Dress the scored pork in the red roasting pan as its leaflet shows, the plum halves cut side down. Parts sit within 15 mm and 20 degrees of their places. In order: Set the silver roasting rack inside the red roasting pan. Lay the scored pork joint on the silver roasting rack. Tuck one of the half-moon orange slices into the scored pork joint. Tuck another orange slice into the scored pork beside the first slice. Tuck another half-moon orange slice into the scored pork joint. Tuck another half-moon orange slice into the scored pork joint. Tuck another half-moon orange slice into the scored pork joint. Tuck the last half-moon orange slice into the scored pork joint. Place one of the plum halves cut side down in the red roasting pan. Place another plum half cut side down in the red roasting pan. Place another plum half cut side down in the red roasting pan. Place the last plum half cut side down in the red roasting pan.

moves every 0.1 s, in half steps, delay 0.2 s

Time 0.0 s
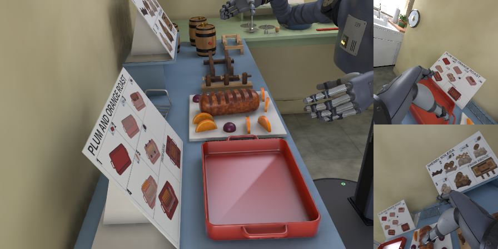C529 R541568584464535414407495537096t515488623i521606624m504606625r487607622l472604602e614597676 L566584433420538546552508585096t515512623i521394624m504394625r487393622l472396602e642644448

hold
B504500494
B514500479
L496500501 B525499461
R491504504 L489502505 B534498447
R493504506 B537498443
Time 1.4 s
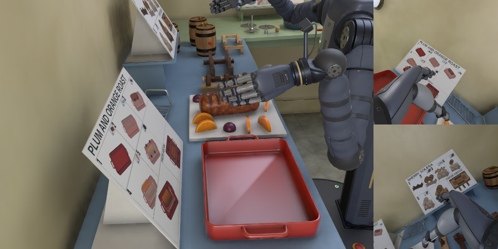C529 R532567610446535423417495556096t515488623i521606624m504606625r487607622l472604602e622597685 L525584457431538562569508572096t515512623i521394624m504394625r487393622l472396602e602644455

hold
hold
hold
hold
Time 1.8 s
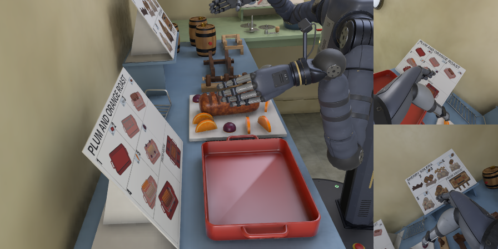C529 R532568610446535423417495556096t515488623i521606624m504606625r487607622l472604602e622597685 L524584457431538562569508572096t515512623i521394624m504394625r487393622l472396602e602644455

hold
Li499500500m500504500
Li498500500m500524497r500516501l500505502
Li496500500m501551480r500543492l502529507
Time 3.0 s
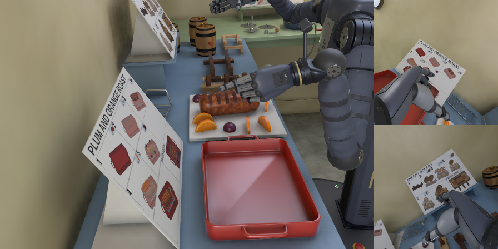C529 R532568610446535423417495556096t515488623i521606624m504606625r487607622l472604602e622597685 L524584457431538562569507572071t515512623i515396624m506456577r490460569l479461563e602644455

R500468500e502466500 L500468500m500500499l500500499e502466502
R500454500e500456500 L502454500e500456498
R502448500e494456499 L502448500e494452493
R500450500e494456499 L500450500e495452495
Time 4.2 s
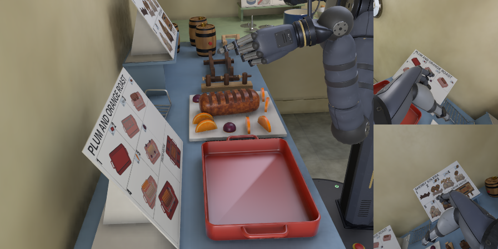C529 R532543610446535423417495556096t515488623i521606624m504606625r487607622l472604602e621574685 L524560457431538562569507572071t515512623i515396624m506456574r490460566l479461560e601621454

R500484500e508474500 L502484500e509480512
L502496500
hold
R500498500 L498498500
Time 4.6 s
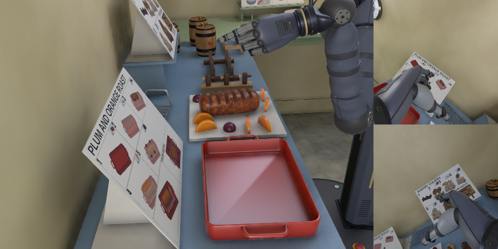C529 R532538610446535423417495556096t515488623i521606624m504606625r487607622l472604602e622567685 L524554457431538562569507572071t515512623i515396624m506456574r490460566l479461560e602614456

hold
Lt500499500i500501500
L495504505t500495501i500505501
L487514513498502500500i500505501
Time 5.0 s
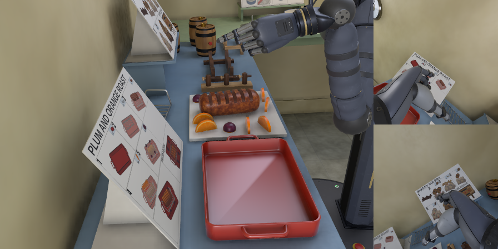C529 R532538610446535423417495556096t515488623i521606624m504606625r487607622l472604602e622567685 L524554457431538562569507572070t515512623i515397625m506456574r490460566l479461560e602614456

L475528524493506504500t500492501i500502500
L464538533483512508500
L461540535478516511500
L464536531474518512500
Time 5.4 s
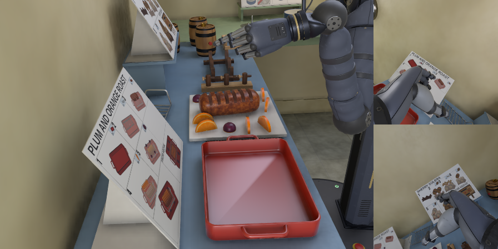C529 R532538610446535423417495556096t515488623i521606624m504606625r487607622l472604602e622567685 L520559461432539562571512569059t515505624i516406627m506456574r490460566l479461560e603616458

L469532527472520512500
L471530525472520512500i500494498
L471528527472520514500t500492501i500499500m500500499r500499499l500500499
L471528527472520514500t500501500i500495498m500500501r500499500l500500499
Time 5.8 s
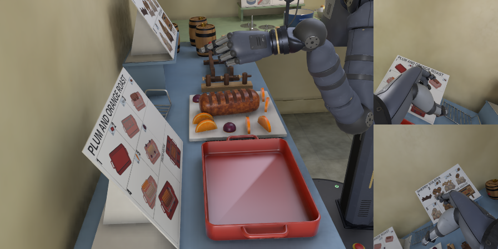C529 R532538610446535423417495556096t515488623i521606624m504606625r487607622l472604602e622567685 L512567468438547563579533552056t515503624i516407627m506456574r490460566l479461560e607618462

L471530527472520512500t500501500i500497498m500500501l500499500
L471530525472520512500m500500501l500500501
L471528525472520514500
L471528527472520514500t500501500
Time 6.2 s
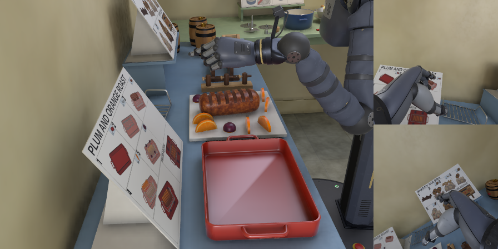C529 R532538610446535423417495556096t515488623i521606624m504606625r487607622l472604602e622567685 L506574474443554562581549531055t515502625i516407627m506456575r490459566l479461560e608618460

L471528527472520512500
L469528527472520512500t500494501i500498500m500500499r500500499l500500499
L469530527472520512500t501480501i500511501m500500497r500500497l500500497
L471530527472520512500t501468499i501525501l501500497
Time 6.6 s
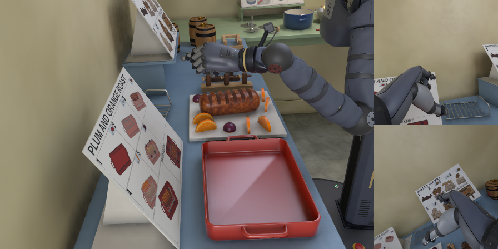C529 R532538610446535423417495556096t515488623i521606624m504606625r487607622l472604602e622567685 L500580479446561558579560510056t515503625i516407627m506456575r490459566l479461560e607616458

L471528527472520514500t501468497i501530499m500500497r500500497
L471528527472520514500t499513499i499488498m500500502r500500502l500500502
L471530527472520512500t499528500i499475497m500500502l500500502
L472530529472520512500
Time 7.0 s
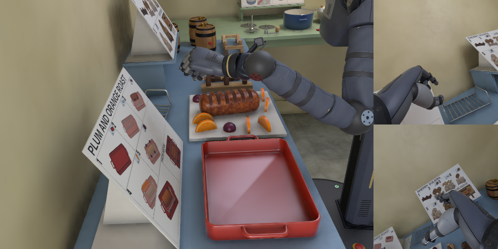C529 R532538610446535423417495556096t515488623i521606624m504606625r487607622l472604602e622567685 L493587485449568552571568482015t516473624i516430628m506456572r490460563l479461557e601613454

L472530529472520512500m500500501l500500501
L473530526472520514500
L473530526472520514500
L472530529472520512500
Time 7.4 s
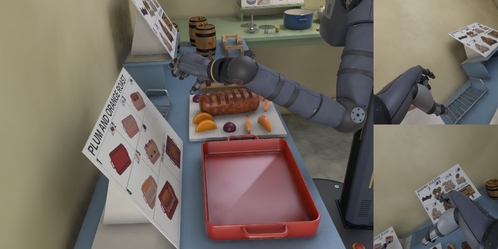C529 R532538610446535423417495556096t515488623i521606624m504606625r487607622l472604602e622567685 L487593490449573546562568461057t515502625i515404625m506456574r490459566l479461559e596611453

L472528529472520512500
L471528527472520512500
L471530527470520513500
L472530529472520514500
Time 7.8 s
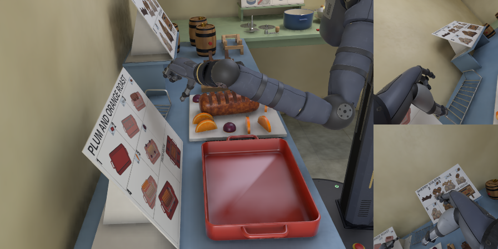C529 R532538610446535423417495556096t515488623i521606624m504606625r487607622l472604602e622567685 L480601497449577537546561436058t515503625i515404625m506456574r490459566l479461560e587607454

L474530528472520514500
L474530528472520512500
L472530529472520512500
L472532529472520512500
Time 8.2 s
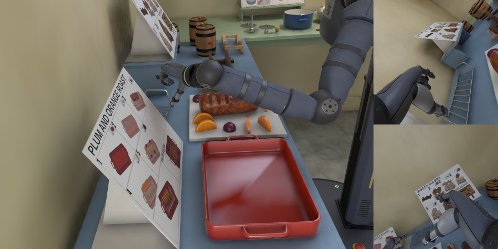C529 R532538610446535423417495556096t515488623i521606624m504606625r487607622l472604602e622567685 L474608503446579528529550418058t515503625i515404625m506456574r490459566l479461560e579605457

L473532526472520512500
L473530526472520512500
L474530528472520512500
L474532528472520512500
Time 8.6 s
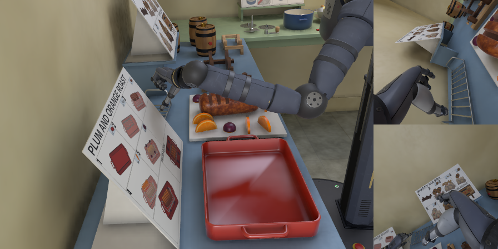C529 R532538610446535423417495556096t515488623i521606624m504606625r487607622l472604602e622567685 L468615508442579520512533406058t515503625i515404625m506456574r490459566l479461560e571601461

L473534526472520512500
L473534526472520514500
L470540531474518512500
L465550535478516511500
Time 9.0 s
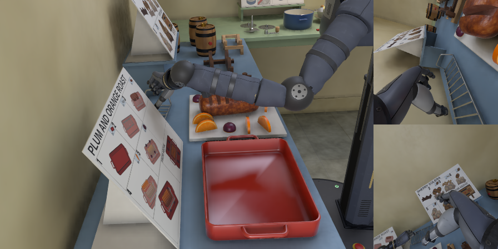C529 R532538610446535423417495556096t515488623i521606624m504606625r487607622l472604602e622567685 L462622514437576513495513401058t515503625i515404625m506456574r490459566l479461560e564598467

L470550529485512507500
L483540516493506504500
L495524507
L498510502
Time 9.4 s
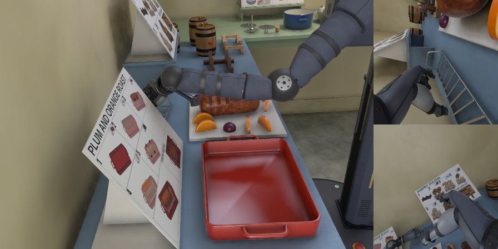C529 R532538611446535423417495556096t515488623i521606624m504606625r487607622l472604602e622567685 L456632520434574510485500401058t515503625i515404625m506456574r490459566l479461560e558595475

L500502500
hold
hold
hold
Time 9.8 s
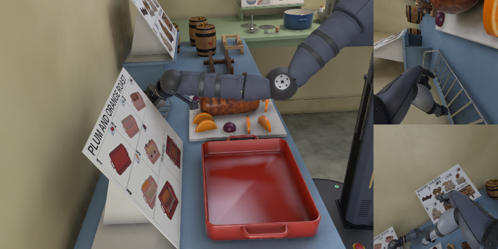C529 R532538610446535423417495556096t515488623i521606624m504606625r487607622l472604602e622567685 L455633520434574510485500401058t515503625i515404625m506456574r490459566l479461560e558595476

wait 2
L500502500
L500514502
L503528503
L502532502
L502526500
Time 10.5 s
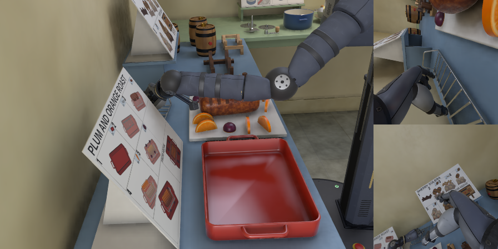C529 R532538610446535423417495556096t515488623i521606624m504606625r487607622l472604602e622567685 L455634520434574510485500401058t515503625i515404625m506456574r490459566l479461560e558596476

L500520500498500500500
L500514500
L500508500
hold
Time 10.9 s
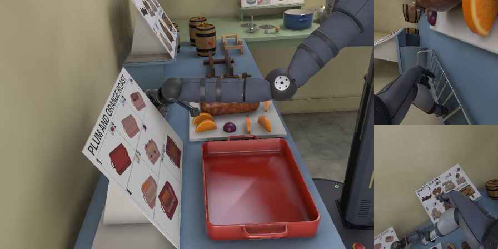C529 R532538610446535423417495556096t515488623i521606624m504606625r487607622l472604602e622567685 L456640520434574510485500401058t515503625i515404625m506456574r490459566l479461560e558597478

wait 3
Lt500496500i500505500
hold
Lt500496500i500505500
Lt500496500i500499500
Lt500496501i500505501
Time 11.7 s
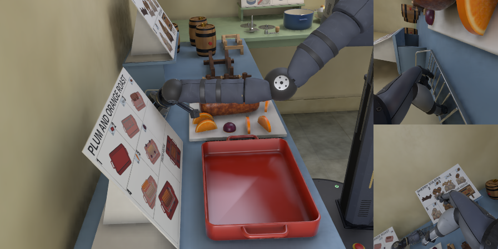C529 R532538610446535423417495556096t515488623i521606624m504606625r487607622l472604602e622567685 L456641520434574509485500401052t515499625i515407625m506456574r490459566l479461560e558597478

Lt500484500i500518500m500500498r500500498l500500498
Lt501473499i502531498m500500497r500500497l501500497
Lt501469497i502533497m500500497
Lt501468497m500500497r500500497l501499497
Lm500500497r499500497
L500494500m500500497l500500498
L500484500m500500497r500500497l500500498
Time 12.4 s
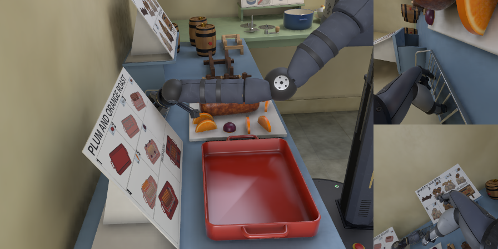C529 R532538610446535423417495556096t515488623i521606624m504606625r487607622l472604602e622567685 L456641520434574509485500401049t515497625i515410626m506456570r491459562l479461556e558597478

L500466500
L502450500m500500497r500499497l500499498
L504432501
L511414502m500500497r500499498l500499498
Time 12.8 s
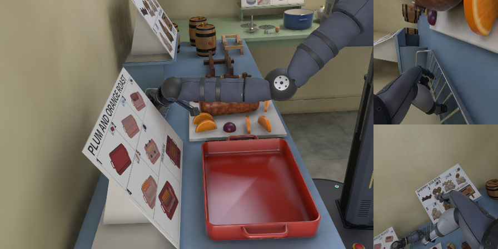C529 R532538610446535423417495556096t515488623i521606624m504606625r487607622l472604602e622567685 L456637520434574509485500401049t515497625i515410626m506456567r490460559l479460554e558596476

L523404503
L540404505m500499498r500499498
L561418509502498500500
L581438513
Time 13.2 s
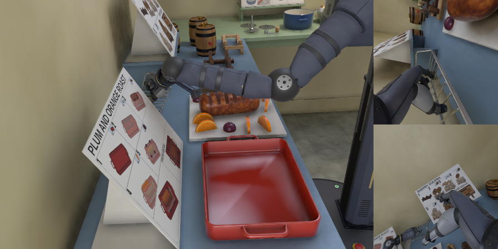C529 R532538610446535423417495556096t515488623i521606624m504606625r487607622l472604602e622567685 L459619521434574509486499401049t515497625i515410626m506456564r490459557l478459552e559595469

L595462514500498500500
L601480512500498500500
L603492502500498498500
L601498486502498500500e570522454
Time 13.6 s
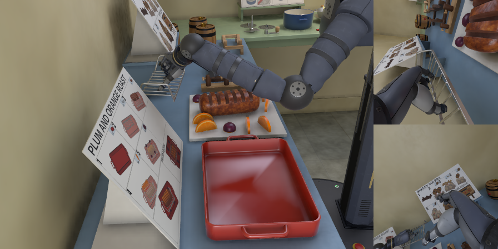C529 R532538610446535423417495556096t515488623i521606624m504606625r487607622l472604602e622567685 L477608523433574508488499401050t515497625i515410626m506455563r490458556l478459551e569599460

L594500463502496500500e576516446
L585500442
L571500425500498500500
L557500414500498500500
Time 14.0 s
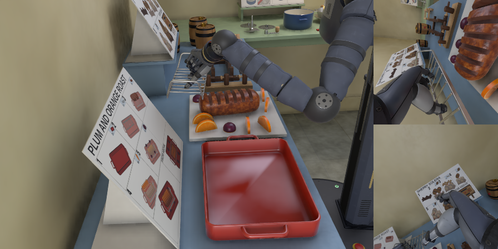C529 R532538610446535423417495556096t515488623i521606624m504606625r487607622l472604602e622567685 L495607520433574507490500401050t515497625i515410626m506455563r490458556l478459551e581602452

L544500404500496500500
L537500400e578470446
L533502398500498500500e575474459
L528502397500496498500e571478468
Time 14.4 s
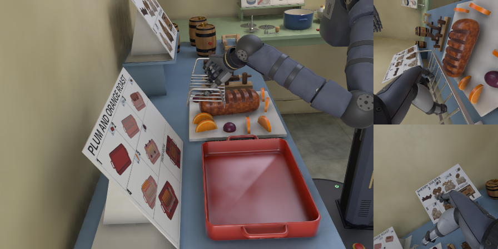C529 R532538610446535423417495556096t515488623i521606624m504606625r487607622l472604602e622567685 L509608502433574505492500400050t515497625i515410626m506455563r490458556l478459551e598597436

L526502396
L526500396500496500500
L526500396
L526502396500496500500
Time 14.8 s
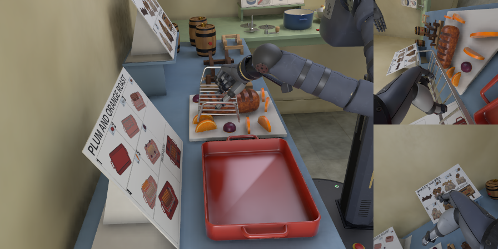C529 R532538610446535423417495556096t515488623i521606624m504606625r487607622l472604602e622567685 L515608481434575504494500400050t515497625i515410626m506455563r490458556l478459551e613593429

L526502396500496500500
L528504395500496500500
L528506395500496500500
L528510395
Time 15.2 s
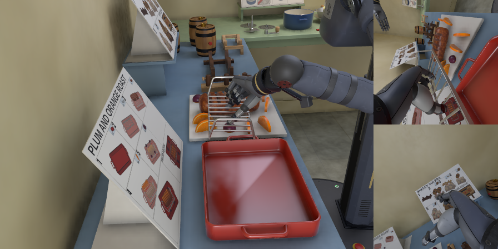C529 R532538610446535423417495556096t515488623i521606624m504606625r487607622l472604602e622567685 L522608456433574503496500400050t515497625i515410626m506455563r490458556l478459551e626592429

L526518398500496500500
L527528400
L524540413
L520554432498498498500
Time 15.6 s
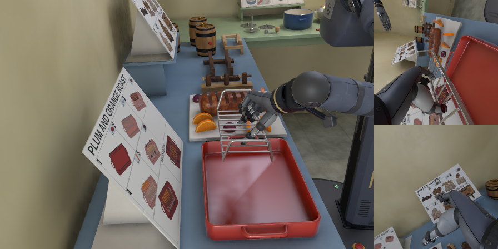C529 R532538610446535423417495556096t515488623i521606624m504606625r487607622l472604602e622567685 L527611437433574502498501400050t515497625i515410626m506455563r490458556l478459551e629592429

L513554458
L506544482e501504504
L501526496e500502502
L502512500e500502502
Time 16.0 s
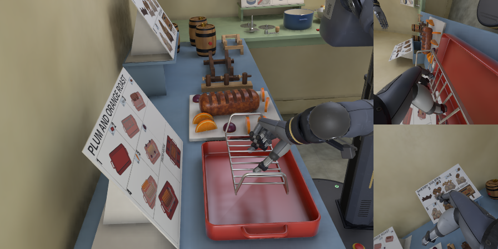C529 R532538610446535423417495556096t515488623i521606624m504606625r487607622l472604602e622567685 L531622422433575501499500400050t515497625i515410626m506455563r490458556l478459551e629593430

L502502500
hold
hold
L500498502
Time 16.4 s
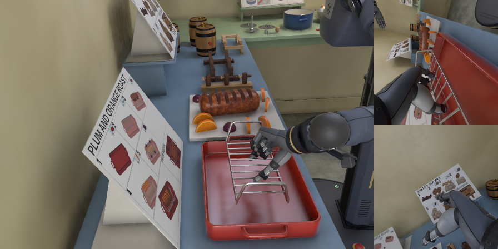C529 R532538610446535423417495556096t515488623i521606624m504606625r487607622l472604602e622567685 L531625421433575500499500400050t515497625i515410626m506455563r490458556l478459551e629594431

hold
hold
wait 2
L500510500
L498526500
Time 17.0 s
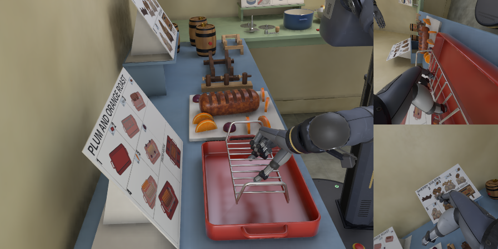C529 R532538610446535423417495556096t515488623i521606624m504606625r487607622l472604602e622567685 L531625421434575500499500400050t515497625i515410626m506455563r490458556l478459551e629594431

L498542500502500502500
L498550500
L498544500
L500534500
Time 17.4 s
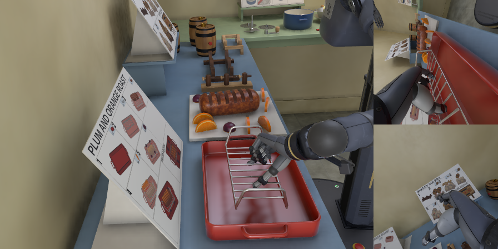C529 R532538610446535423417495556096t515488623i521606624m504606625r487607622l472604602e622567685 L531632421433574501499501400050t515497625i515410626m506455563r490458556l478459551e628596433

L500522500
L502516500498500500500
L502508500
hold
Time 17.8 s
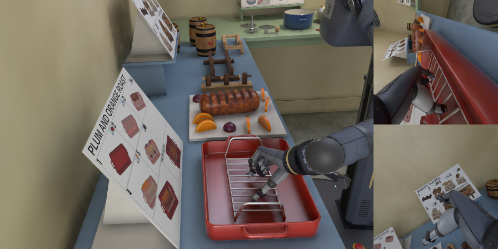C529 R532538610446535423417495556096t515488623i521606624m504606625r487607622l472604602e622567685 L530639421433574501499501400050t515497625i515410626m506455563r490458556l478459551e627598434

L500498502
hold
Lt500476499i501524499r500499500l500499500
Lt500492500i500508500
Lt500501500i500499500r500501500l500501500
Lt500502500i500498500r500501500l500501500
Lt500503500i500497500
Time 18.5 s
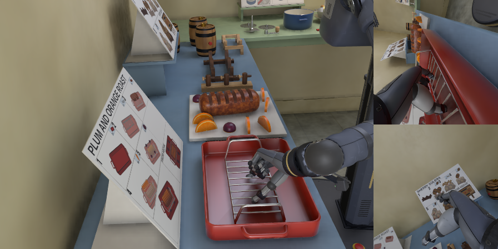C529 R532538610446535423417495556096t515488623i521606624m504606625r487607622l472604602e622567685 L530640421433574501499500400053t515500625i515407625m506455563r490458556l478459551e627598434

Lt500503500i500497500
Lt500502500
Li500498500m500501504r500500503l501501503
Lm500501507r500501504
L500488500m500502508r499499505l501502504
L500472500t500501500m500500506r500501505l500501505
